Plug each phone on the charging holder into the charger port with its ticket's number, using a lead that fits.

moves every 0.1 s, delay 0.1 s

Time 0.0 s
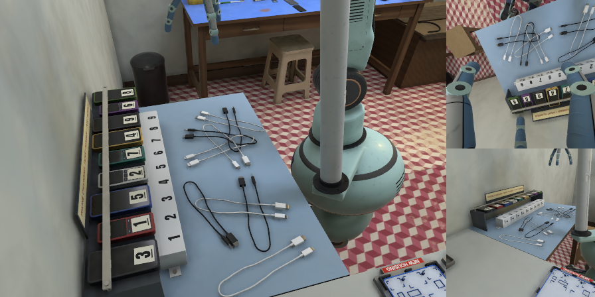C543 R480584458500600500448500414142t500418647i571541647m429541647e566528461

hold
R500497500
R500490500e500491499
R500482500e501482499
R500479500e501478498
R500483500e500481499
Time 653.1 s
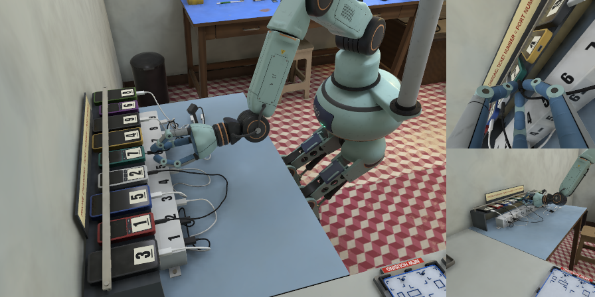C543 R453640401405512472511599504012t500486647i514505646m487505646e545564460

R503499502
R508497505i499501500
R508497505i499501500
R504499503
hold
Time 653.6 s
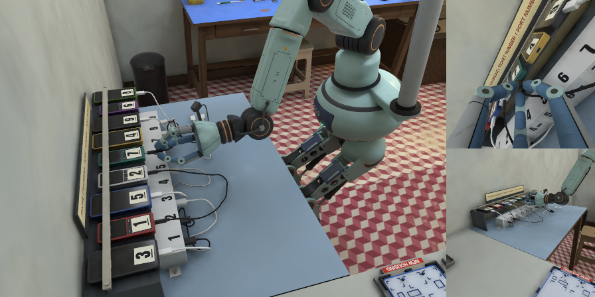C543 R456639403405512472511599504012t500486647i513506646m488506646e546562461

hold
hold
Rt500508499i488494495m512494495
hold
Rt500506499
Rt500503499i488495493m513494492
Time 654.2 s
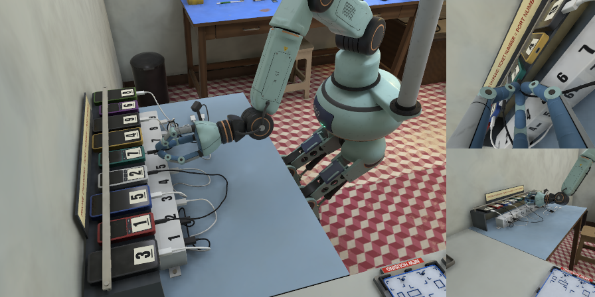C543 R456640403405512472511599504001t500492646i508503645m492503645e546562461

Rt500505498i482493489m519492488
Rt500506498i480493487m521493486
Rt500508497i479494486m521494486
Rt500510495i478495485m522495485
Rt500511494i478495485
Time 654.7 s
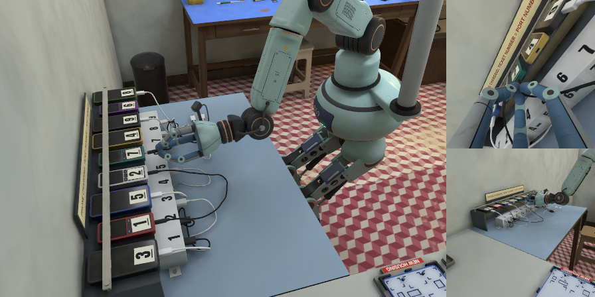C543 R456640403405512472511599504000t500492647i507503644m492503645e546562461

hold
hold
R498500499
R497500498
R496500498
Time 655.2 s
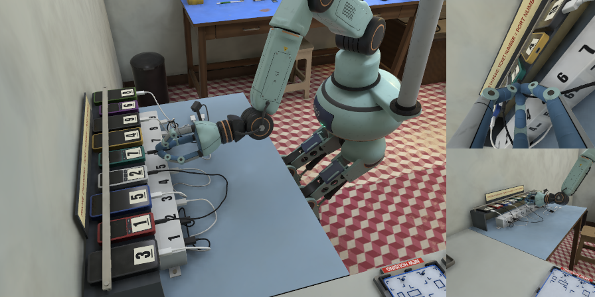C543 R456640403405512472511599504000t500493646i506504644m492504645e546562461

R494500498
R493500498t500500499i493495496m509495495
R492500497i488492493m515491491
R491500497i485490491m517490490
R490500497t500503499i483492491m518492489
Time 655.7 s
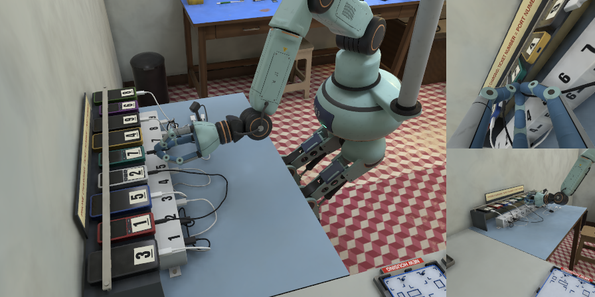C543 R455640402405512472511599504000t500491646i508502644m493502644e546563461

R489500497t500506498i481495490m519494488
R489500497t500510497i479497489m521496487
R488500498
R488501498
R491500498
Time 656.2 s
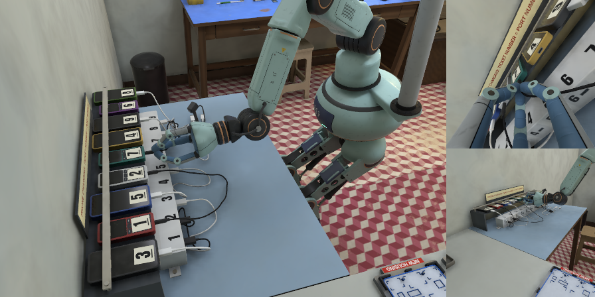C543 R454640402405512472511599504000t500493647i508502645m493503644e545564461

Rt500501498i488496493m510495495
R493501499t500502497i483495489m515492492
R495501499i479494486m516492491
R497500500t500505497i478495486m517493491
R499499500t500507497i477497485m518494490
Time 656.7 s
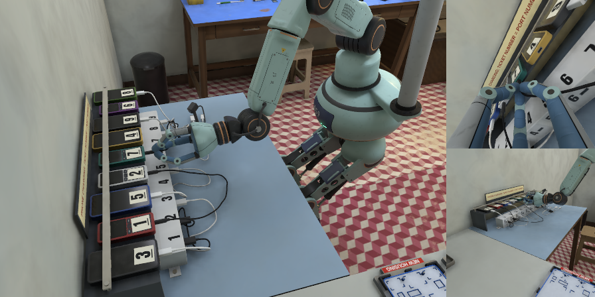C543 R454640402405512472511599504000t500491646i508502644m493502644e545564461

R500499501t500510496i476499485m519495489
R501500501
R501500501
hold
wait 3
Rt500484501i513508503m487508503
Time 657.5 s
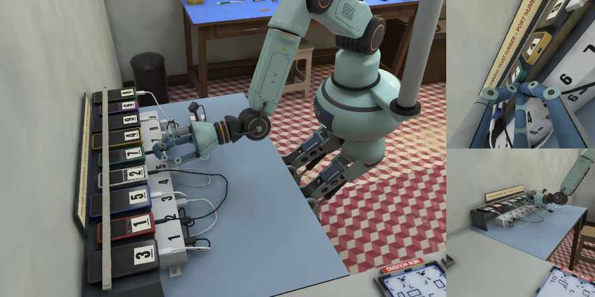C543 R454640402405512472511599504000t500493646i507503644m493504644e546563461

Rt500481501i515510503m485509503
Rt500481500i516510502m484510502
Rt500495500i513507502m493504501
Rt500502500m501500500
Rt500504501m503498500
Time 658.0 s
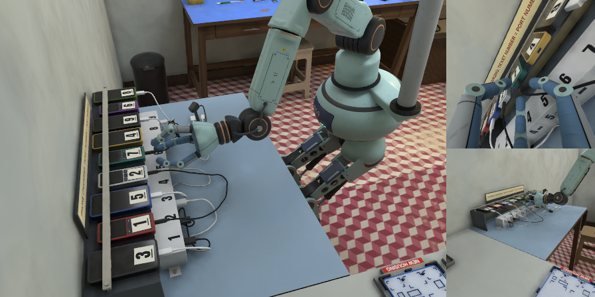C543 R454640402405512472511599504035t500475646i523513647m478513647e546563461

Rt500503500i497498500
Ri494497499
Ri493497499
Ri495498499
hold
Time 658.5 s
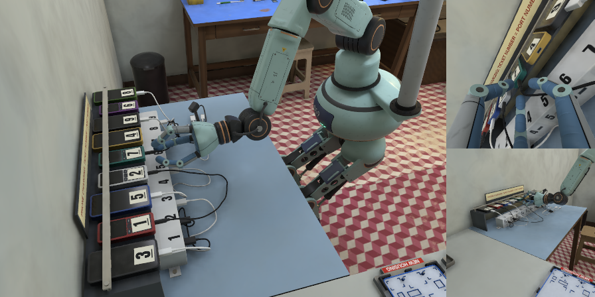C543 R454640402405512472511599504028t500479647i520512647m481511647e546563461

R501500500
R502499500
R502498500
R503496501
R506492502
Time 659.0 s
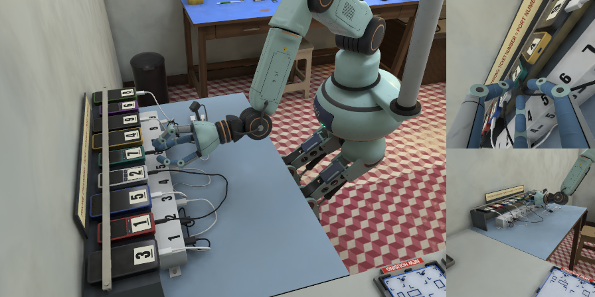C543 R455639402405512472511599504027t500479647i519511646m481511647e546562461

R509486503
R513480504
R515475504
R517472504
R516472504
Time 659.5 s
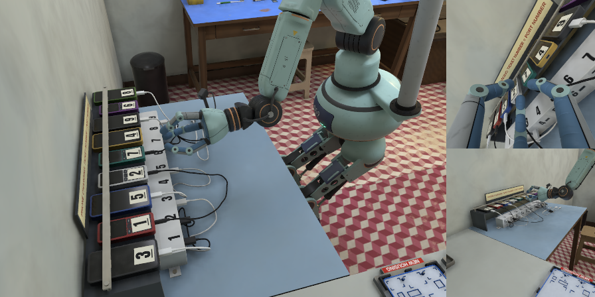C543 R461629404405512472511599504027t500479647i518511646m481511647e551554465

R514474504
R510482503
R505492501
hold
hold
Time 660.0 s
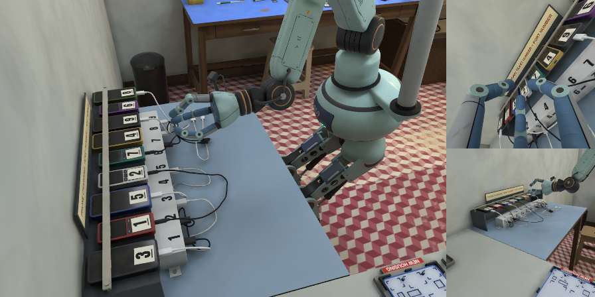C543 R467620406405512472511599504027t500479647i518511646m481511647e557545470

hold
R501502504493505495500t500488500i510506500m490506500
R502504508486512490500t500485500i513507500m487507500
R503506510481517487500
R503507511478519485500
R503507512476520485500
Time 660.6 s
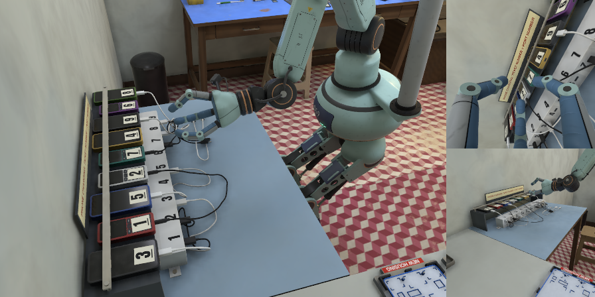C543 R468622409403520483523596484052t500466647i529517647m471517647e559545469

R503507512476520486500
R502507511476521487500
R502507511476521488500
R502507511476522488500
R502507512476522488500
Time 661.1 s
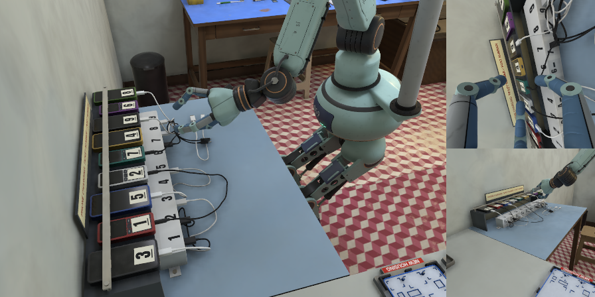C543 R469626416410542505530570435056t500464647i531518646m469518647e560543469

R502508511476522488500
R501508511476523489500
R501508512476523490500
R501509512477523490500
R501509512478524490500
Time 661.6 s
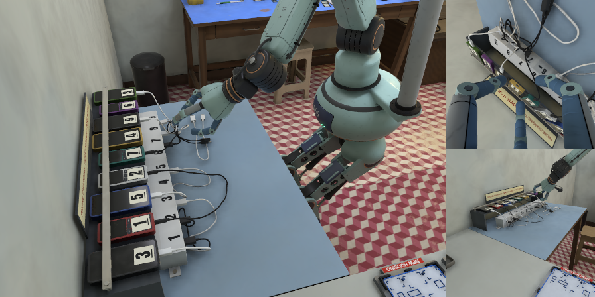C543 R470631423426565515505528404056t500464647i531518646m468518647e559542472

R501510512478524490500
R501510512478525490500
R502511512478525490500
R501512512479526490500
R501513512480526490500
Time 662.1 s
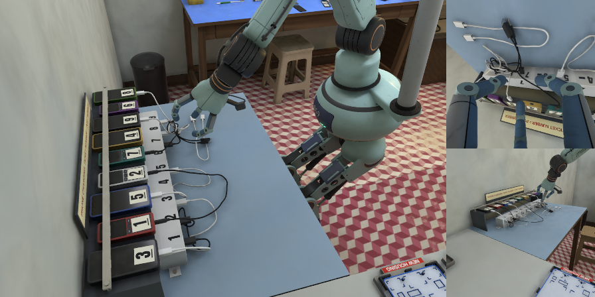C543 R471637429447584512463490408056t500464647i531518646m468518647e556542477

R501514512481527490500
R502515513482528490500
R502518513482528490500
R501520512483527490500
R501520511486525490500
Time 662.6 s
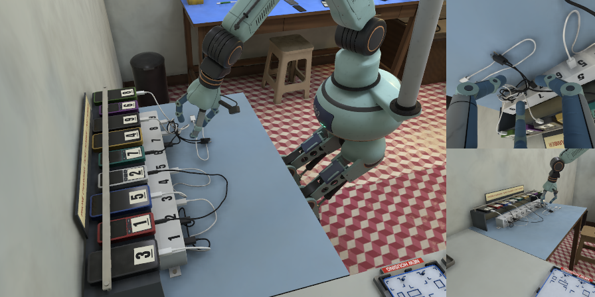C543 R473646435468595502420474445056t500464647i531518646m468518647e551543481

R500518508490520492500
R500511505494512496500
hold
R501500500
hold
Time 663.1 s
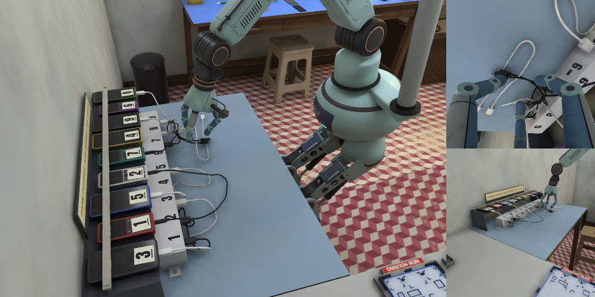C543 R473653439478597494405478476056t500464647i531518646m468518647e547545483

hold
hold
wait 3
R501501501499494497500
R502503502498488495500
R502504503497485494500
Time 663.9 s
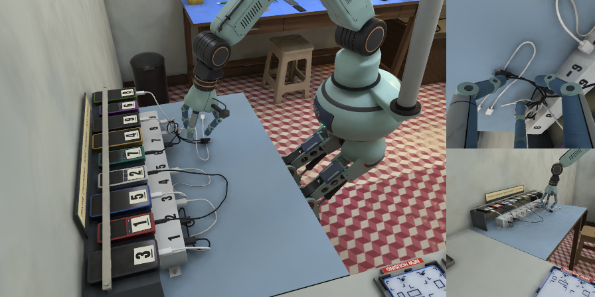C543 R474654439480598493406479473056t500464647i531518646m468518647e547545483

R503504502497485494500
R503503502497485494500
R504504502497485494500
R503504502497486494500
R503504502497486494500
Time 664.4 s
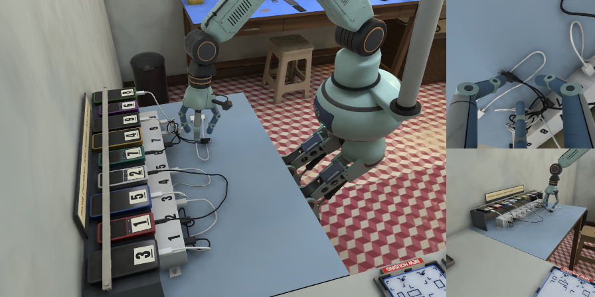C543 R476656440494599485415487449056t500464647i531518646m468518647e543548485

R503503501497485494500
R503504501497486494500
R501502501498492497500
hold
hold
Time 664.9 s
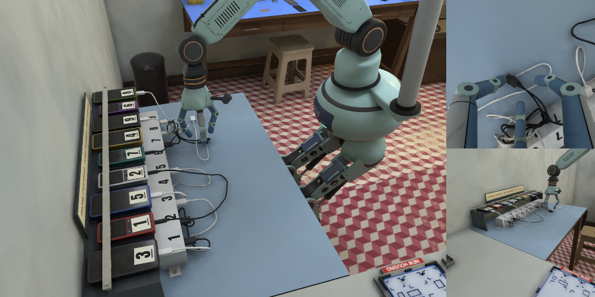C543 R477657440508598480429492431056t500464647i531518646m468518647e539551486

hold
Ri494496500m507496500
Ri496497502m505498502
Ri495497501m505498501
Ri495498501m505498501
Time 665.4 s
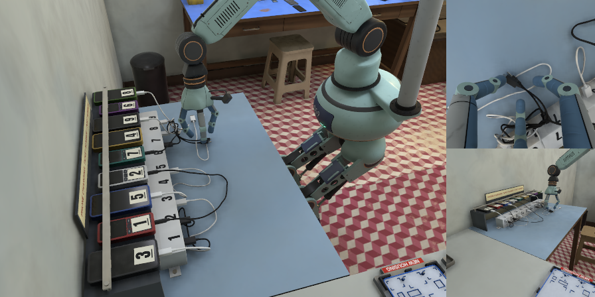C543 R477657440508598480429492431050t500464647i528516648m473516648e539551486

Ri495498501m505497501
Ri495497501m505497500
Ri494497500m506496499
Ri493496499m507496499
Ri493496499m507496499
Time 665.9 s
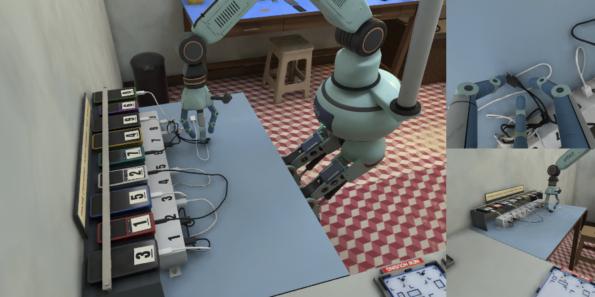C543 R477657440508598480429492431039t500464647i520512648m480512648e539551486

Ri493496499m507496499
Ri495497499
hold
R500501500
R500505500500499499500
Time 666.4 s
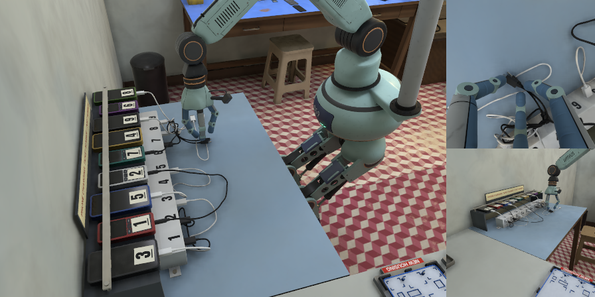C543 R477657440508598480429492431027t500464646i513508647m488507647e539551486

R501509501
R500509501
R500507500
R500505500
R500503500
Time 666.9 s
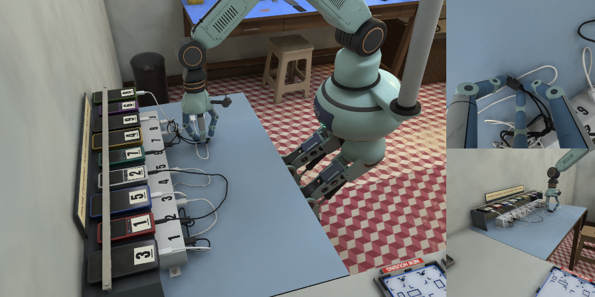C543 R478661441509598480429492430027t500464646i512507647m488507647e538553486

hold
R500501500
hold
hold
hold
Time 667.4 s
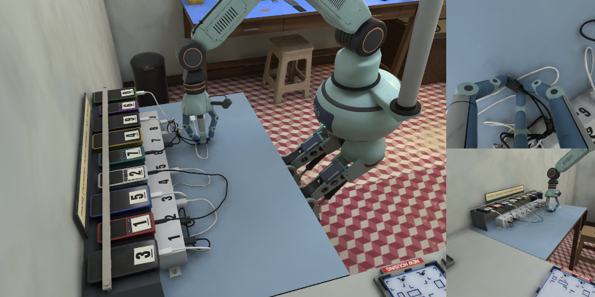C543 R478662441509598480429492430027t500464647i512507647m488507647e537554485

R500500500501496500500
R500501500501494500500
R500501499500496500500
hold
R501500500
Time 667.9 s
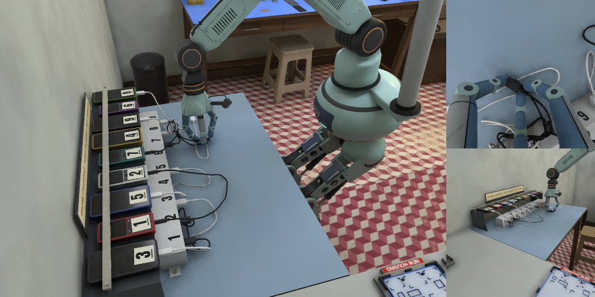C543 R477662440510598481433493426027t500464647i512507647m488507647e537554485

hold
Ri498498500m502499500
Ri494496499m506496499
Ri494496498
Ri495497498m505497498
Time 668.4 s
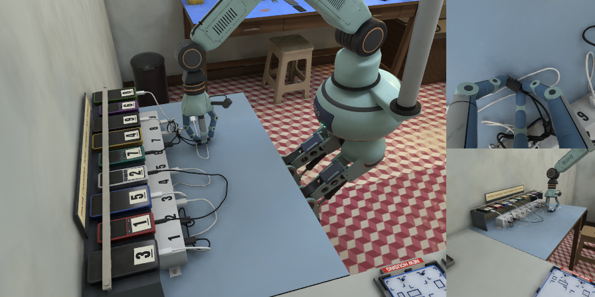C543 R478662441510598481433492426022t500464647i509505647m491505647e537554485

Ri495498498m505497498
Ri492497497m508497496
Ri491498497m510497496
Ri490499496m511498495
Ri489499495m512499494
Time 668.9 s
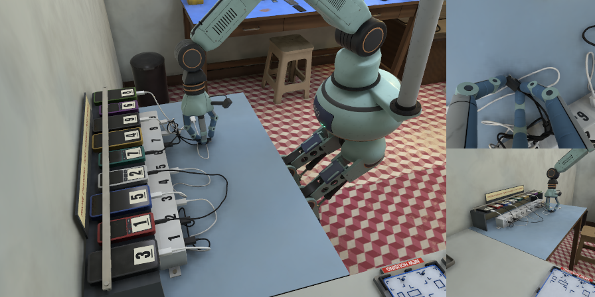C543 R478662441510598481433492426019t500464647i508503647m492503646e537554485

Ri487500494m513499494
Ri487501494m513500494
hold
hold
hold
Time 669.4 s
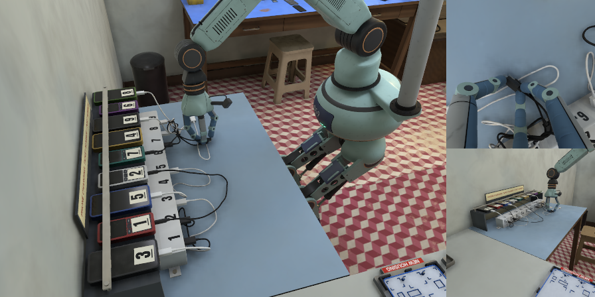C543 R478662441510598481433492426019t500464647i507504647m493504646e537554485

R500498500502500498500
R499497499505500496500
R499496498508498493500
R499496498512497492500
R498495498513497491500
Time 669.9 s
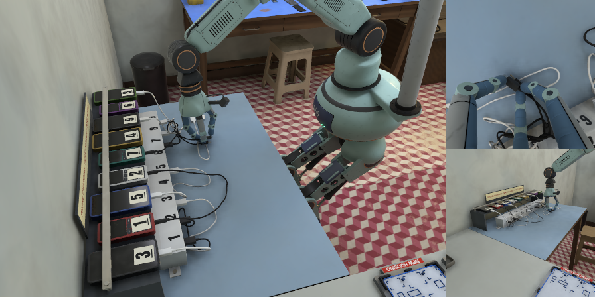C543 R478661440517598491434504425019t500464647i507504647m493504646e535557483

R498495498514497491500
R499496498514497491500
R499497498513498492500
R499498498511498493500
R500498499510499494500
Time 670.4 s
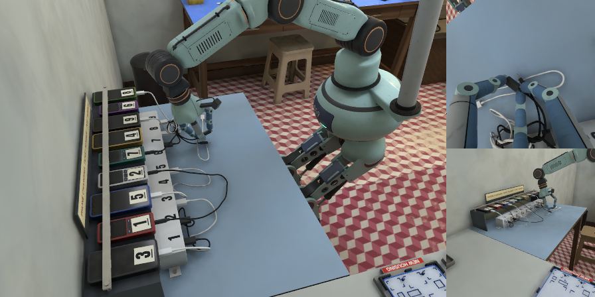C543 R477658440532594516441533426019t500464647i507504647m493504646e530573474

hold
R500500500502499499500
R500500500
R500500499500500500500
Rt500509500i497498498m502499498
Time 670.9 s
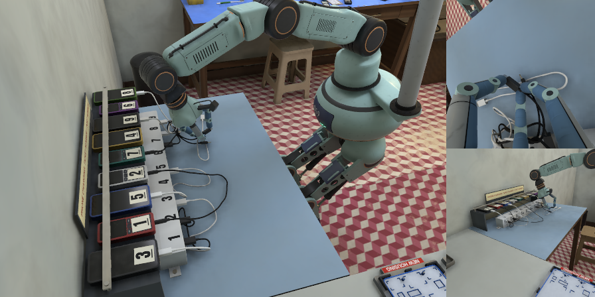C543 R478657440535591523443540429019t500464647i507504647m493504646e528582470

R500500500t500505502i496498497m504498497
Rt500506502i494497496m505497496
Rt500507501i492497495m508497496
Rt500510500i490497495m510498496
Rt500511499i489499495m510500497
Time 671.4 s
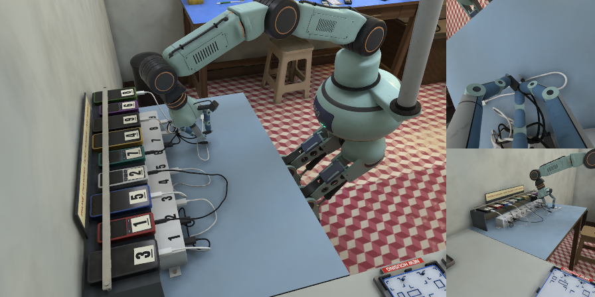C543 R478657440535591523443540429012t500473648i508502646m493502645e528582470

Rt500511498i489500495m510501497
hold
hold
hold
R502499499505503504500
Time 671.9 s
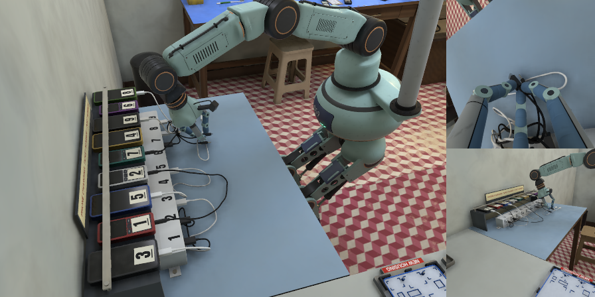C543 R478657440535591523443540429007t500484647i508505647m494505646e528582470

R504497498509508508500
R505496498507512506500
R503496499503514503500
R502498499501515501500
R503498498500516500500
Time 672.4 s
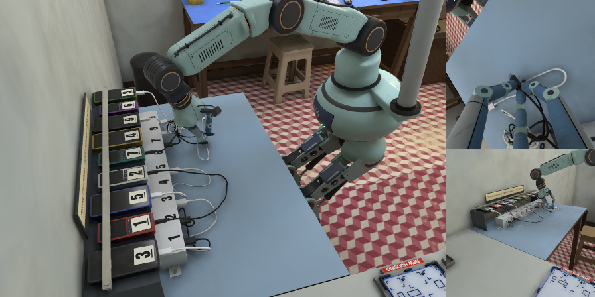C543 R479656440532591525428541445007t500484647i508505647m494505646e530578470

R503497498499516500500
R503497498499516500500
R503498498500516500500
R503499497500516500500
R502499496500516500500
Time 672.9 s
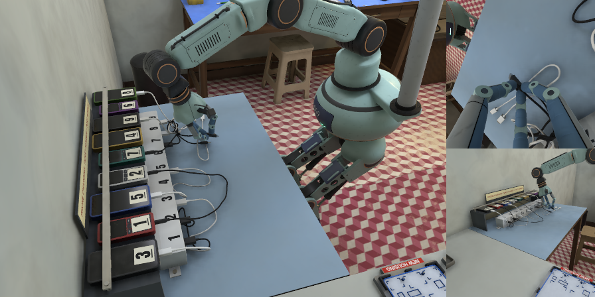C543 R481655438538591514414540469007t500484647i508505647m494505646e529576472

R502499496500515500500
R501498495499516500500
R501499495499516500500
R501500495500516499500
R501500494500516499500
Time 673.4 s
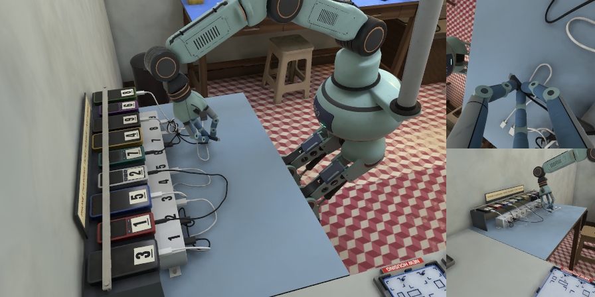C543 R482654435540591502409540495007t500484647i508505647m494505646e529573475

R500499494500516500500
R500499495500516500500
R500499494500516500500
R499500494500515500500
R499500494500515500500
